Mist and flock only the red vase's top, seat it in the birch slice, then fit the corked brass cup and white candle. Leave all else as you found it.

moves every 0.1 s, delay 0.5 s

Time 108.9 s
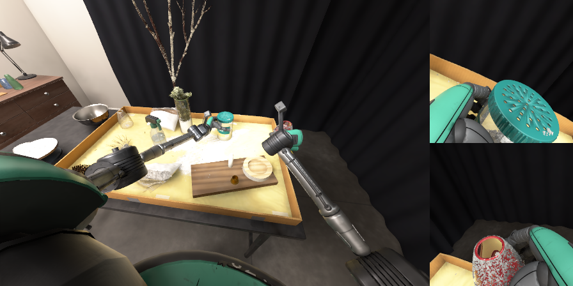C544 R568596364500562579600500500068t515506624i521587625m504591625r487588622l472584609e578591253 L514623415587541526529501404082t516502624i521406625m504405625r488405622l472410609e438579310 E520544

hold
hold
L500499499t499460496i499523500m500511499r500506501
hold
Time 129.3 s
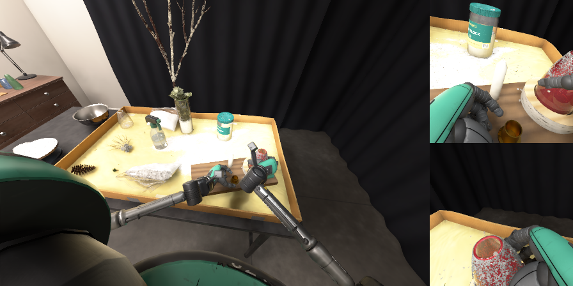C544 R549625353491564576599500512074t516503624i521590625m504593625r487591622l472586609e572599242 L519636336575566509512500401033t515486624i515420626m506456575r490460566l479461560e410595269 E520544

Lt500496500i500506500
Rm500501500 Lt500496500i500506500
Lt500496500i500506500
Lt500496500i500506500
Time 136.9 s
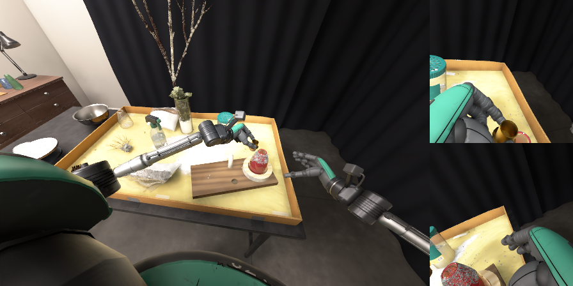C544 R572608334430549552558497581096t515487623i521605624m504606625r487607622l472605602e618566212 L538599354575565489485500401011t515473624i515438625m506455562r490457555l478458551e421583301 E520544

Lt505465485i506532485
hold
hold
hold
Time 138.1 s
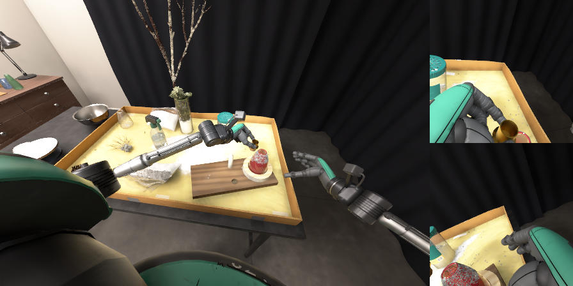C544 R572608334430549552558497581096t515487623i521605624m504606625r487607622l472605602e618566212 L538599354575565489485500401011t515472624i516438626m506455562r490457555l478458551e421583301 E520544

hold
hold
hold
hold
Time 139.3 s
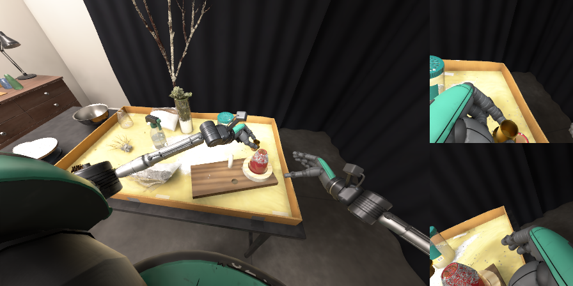C544 R572608334430549552558497581096t515487623i521605624m504606625r487607622l472605602e618566212 L540599354576565489485501401011t516472624i516438626m506455562r490457555l478458551e422583301 E520544

hold
hold
hold
hold
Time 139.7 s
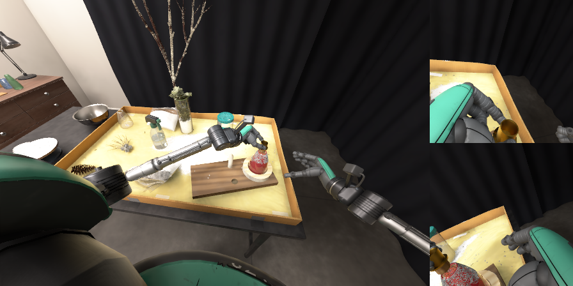C544 R572608334430549552558497581096t515487623i521605624m504606625r487607622l472605602e618566212 L547600353578561489484502401011t517472624i516438626m506455562r490457555l478458551e427586300 E520544

hold
hold
hold
hold
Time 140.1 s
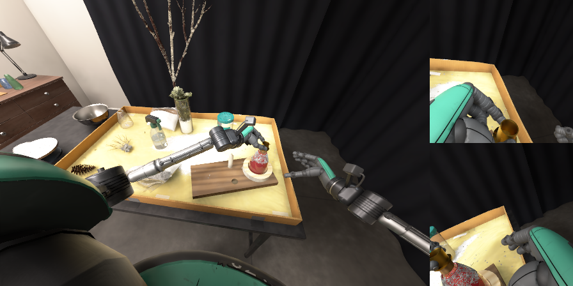C544 R572608334430549552558497581096t515487623i521605624m504606625r487607622l472605602e618566212 L548600352579560488484502401011t517472624i516438626m506455562r490457555l478458551e429587300 E520544

hold
hold
hold
L500501500
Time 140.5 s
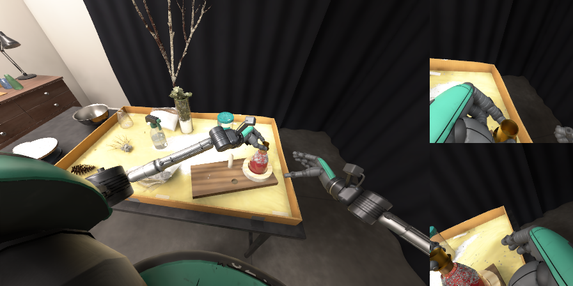C544 R572608334430549552558497581096t515487623i521605624m504606625r487607622l472605602e618566212 L548600352579560488484502401011t517472624i516438626m506455562r490457555l478458551e429587300 E520544

L499503500501501500500
L498504500
L498505500501500500500
L500505500
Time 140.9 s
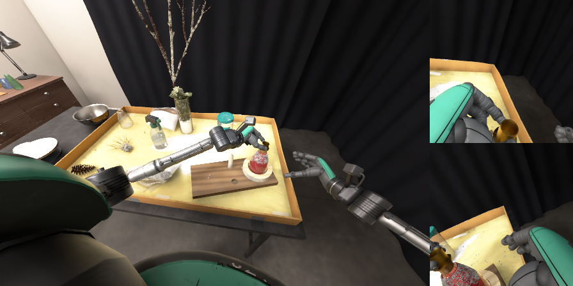C544 R572608334430549552558497581096t515487623i521605624m504606625r487607622l472605602e618566212 L548600352579560488484502401011t517472624i516438626m506455562r490457555l478458551e429587300 E520544

L501506499
L500505500
L500505500t503466486i506533484
L500505500
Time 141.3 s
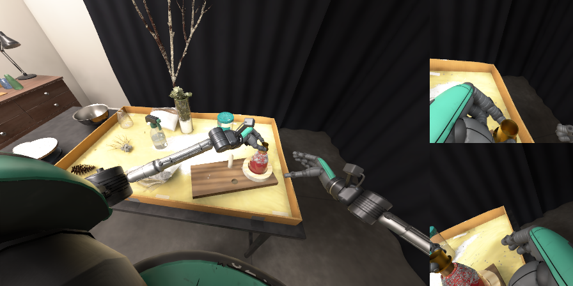C544 R572608334430549552558497581096t515487623i521605624m504606625r487607622l472605602e618566212 L548601352579561488483503401011t517472624i516438626m506455562r490457555l478458551e428587300 E520544

L500506499
L499506500
L499505500
L500504500
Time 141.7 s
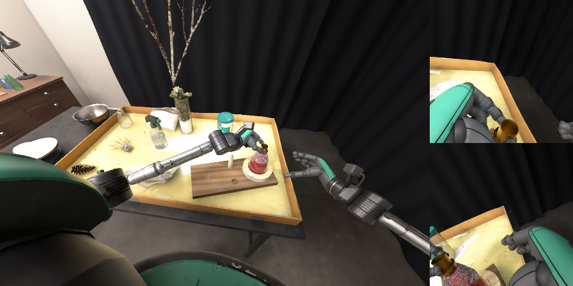C544 R572608334430549552558497581096t515487623i521605624m504606625r487607622l472605602e618566212 L548604353579561489483503401011t517472624i516438626m506455562r490457555l478458551e428588299 E520544

L500504500500500500500
hold
L500500501
hold
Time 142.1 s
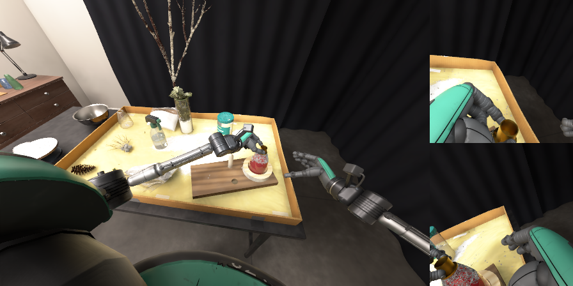C544 R572608334430549552558497581096t515487623i521605624m504606625r487607622l472605602e618566212 L548606352579560489483504401011t517472624i515438626m506455562r490457555l478458551e428589298 E520544

L500500500
Lt502466485
hold
hold
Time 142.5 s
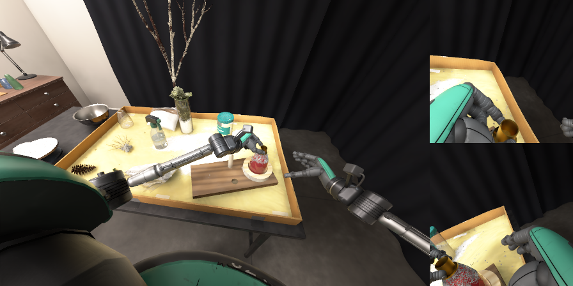C544 R572608334430549552558497581096t515487623i521605624m504606625r487607622l472605602e618566212 L548606353579560489483504401011t517472624i515438625m506455562r490457555l478458551e429589298 E520544

hold
hold
hold
hold
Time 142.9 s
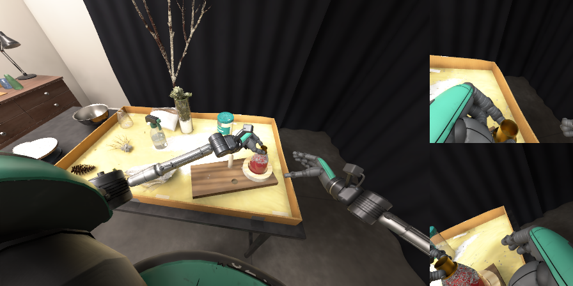C544 R572608334430549552558497581096t515487623i521605624m504606625r487607622l472605602e618566212 L548606352579560489483504401011t516472624i515438626m506455562r490457555l478458551e428589298 E520544

hold
hold
hold
hold
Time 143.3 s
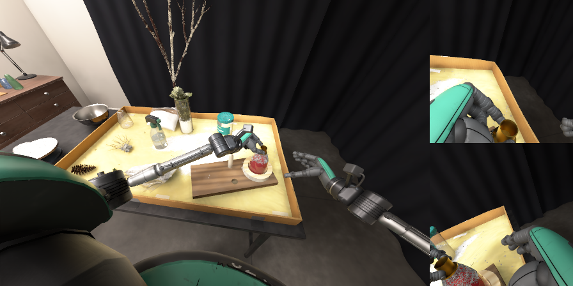C544 R572608334430549552558497581096t515487623i521605624m504606625r487607622l472605602e618566212 L548606352579560489483504401011t515472624i515438626m506455562r490457555l478458551e428589298 E520544

hold
hold
hold
hold
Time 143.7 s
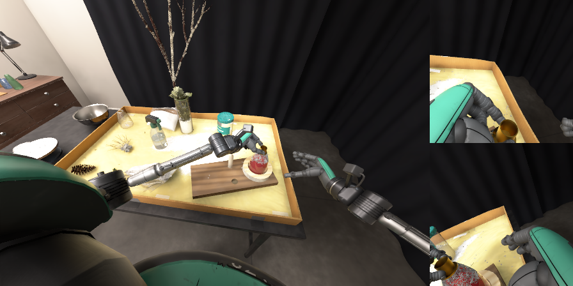C544 R572608334430549552558497581096t515487623i521605624m504606625r487607622l472605602e618566212 L548606352579560489483504401011t515472624i515438626m506455562r490457555l478458551e428589298 E520544

hold
hold
hold
hold
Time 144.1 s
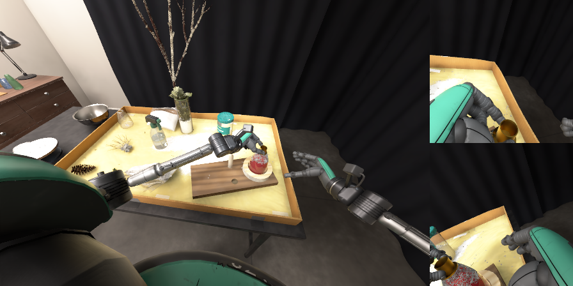C544 R572608334430549552558497581096t515487623i521605624m504606625r487607622l472605602e618566212 L548606352579560489483504401011t515472624i515438626m506455562r490457555l478458551e428589298 E520544

Lt502472490i505527489
Lt501489497i502511497
Lt500501500i500499500
Lt500501500
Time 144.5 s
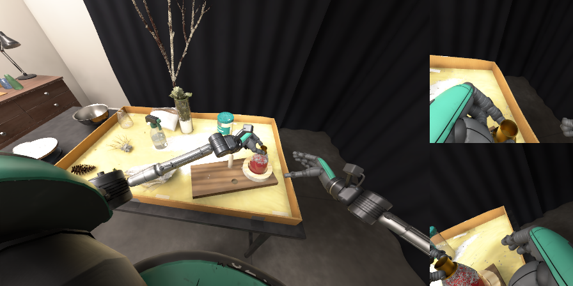C544 R572608334430549552558497581096t515487623i521605624m504606625r487607622l472605602e618566212 L548606352579560489483504401011t515472624i515438626m506455562r490457555l478458551e428589298 E520544

Lt500501500i499498500
Lt500501500i500498500
Lt500504500i500495500m500500501r500500501l500500501
Lt500509500i500490499m500501505r500502504l500502504
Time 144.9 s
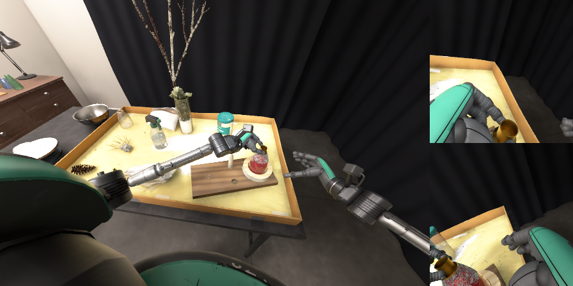C544 R572608334430549552558497581096t515487623i521605624m504606625r487607622l472605602e618566212 L548606352579560489483504401013t516474624i515437626m506455562r490457555l478458551e428589298 E520544

Lt500507500m500501506r500503505l501503504
Lt500504500m500500506r500502506l501501503
Lm500500506l500500502
Lm500500505l500500502
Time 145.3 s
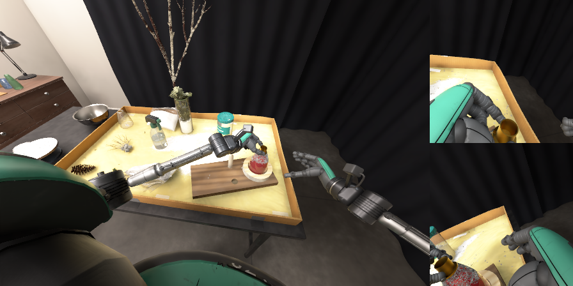C544 R572608334430549552558497581096t515487623i521605624m504606625r487607622l472605602e618566212 L548606352579560489483504401016t516475624i515434626m506455562r490457555l478458551e428589298 E520544

L499499500t500502500i500498500m500501504r500500502
L490498501t500503500i500496500r500500502l500500502
L479495503m500500501r500500502
L468491504r500500502l501500502
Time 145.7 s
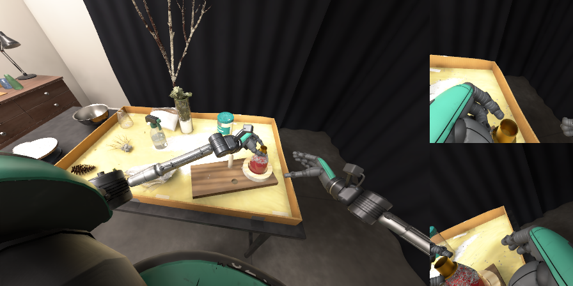C544 R572608334430549552558497581096t515487623i521605624m504606625r487607622l472605602e618566212 L548606352579560489483504401027t515482624i515425625m506456570r490460562l478460555e428589298 E520544

L462488505
L454493507500500502500
L448502510500500504500l500500501
L445513511500500505500e459470494
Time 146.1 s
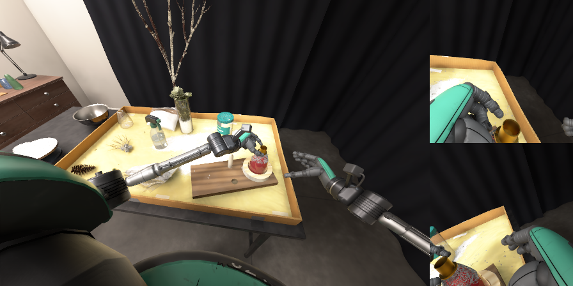C544 R572608334430549552558497581096t515487623i521605624m504606625r487607622l472605602e617566212 L545606353579560489484504401030t515484624i515422625m506457574r490460564l478460557e427588298 E520544

L448523511500499504500e464472492
L455531510499499503500e474479492
L463537508497499502500
L473532506
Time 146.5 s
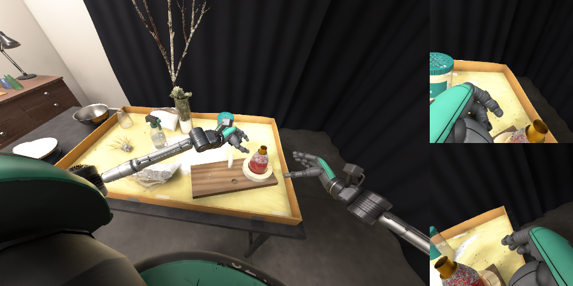C544 R572608334430549552558497581096t515487623i521605624m504606625r487607622l472605602e618566212 L529603355578562490484504401032t515485624i515421625m506456574r490460566l479461559e414583297 E520544

L482524504
L491512502499500500500
hold
hold
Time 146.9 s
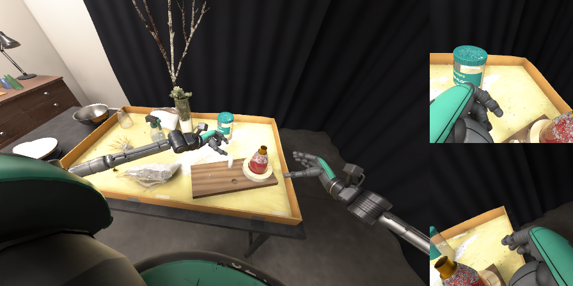C544 R572608334430549552558497581096t515487623i521605624m504606625r487607622l472605602e618566212 L509613360575566490485502401032t515485624i515421625m506456574r490460566l479461559e400572294 E520544

L500500500
hold
hold
hold
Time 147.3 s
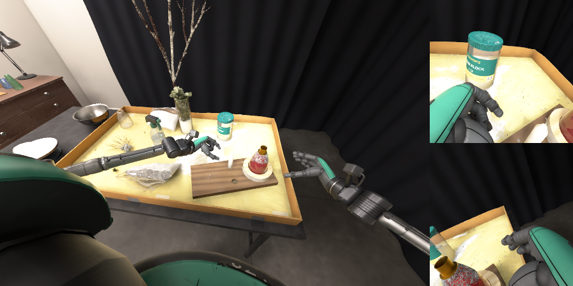C544 R572608334430549552558497581096t515487623i521605624m504606625r487607622l472605602e618566212 L503621361575566489485500401032t515485624i515421625m506456574r490460566l479461559e397570292 E520544

hold
hold
hold
hold
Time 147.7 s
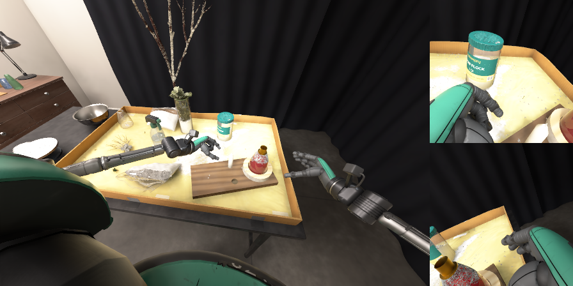C544 R572608334430549552558497581096t515487623i521605624m504606625r487607622l472605602e618566212 L503621361575566488485500401032t515485624i515421625m506456574r490460566l479461559e397570293 E520544

hold
hold
hold
hold
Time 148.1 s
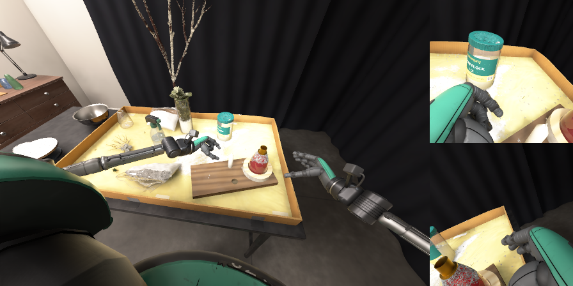C544 R572608334430549552558497581096t515487623i521605624m504606625r487607622l472605602e618566212 L503621361575566489485500401032t515485624i515421625m506456574r490460566l479461559e397570293 E520544

L507503496
L514507493
L520511491
L521512492501499500500
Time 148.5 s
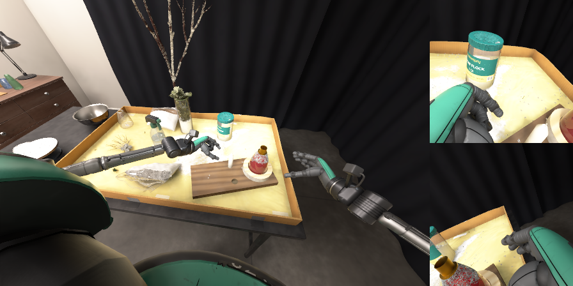C544 R572608334430549552558497581096t515487623i521605624m504606625r487607622l472605602e618566212 L503621361575566489485500401032t515485624i515421625m506456574r490460566l479461559e397570293 E520544

L520512494
L518511496
L515510497
L513508498
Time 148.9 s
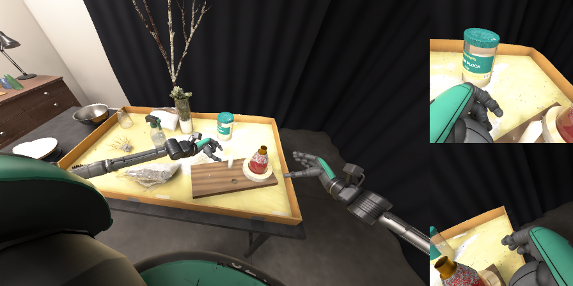C544 R572608334430549552558497581096t515487623i521605624m504606625r487607622l472605602e618566212 L506623359575566488485500401032t515485624i515421625m506456574r490460566l479461559e399572292 E520544

L508505499
hold
hold
Lt500497500i500502500
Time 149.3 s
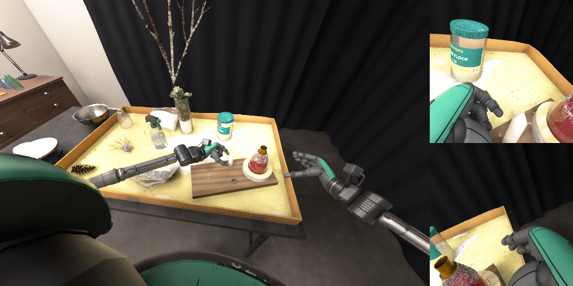C544 R572608334430549552558497581096t515487623i521605624m504606625r487607622l472605602e618566212 L514628357575566490486500401032t515485624i515421625m506456574r490460566l479461559e405580290 E520544

Lt500495500i500505500
hold
Lt499496500i500504500
Lt499496500i500504500
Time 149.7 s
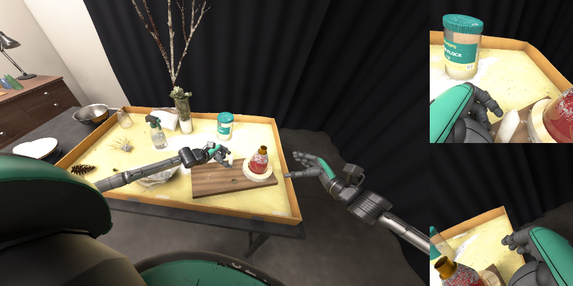C544 R572608334430549552558497581096t515487623i521605624m504606625r487607622l472605602e618566212 L517630357575566490486500401032t515485624i515421625m506456574r490460566l479461559e408584290 E520544

Lt500497500i500504500
Lt500497500i500504500
Lt500497500i500504500
Lt500496500i500504500
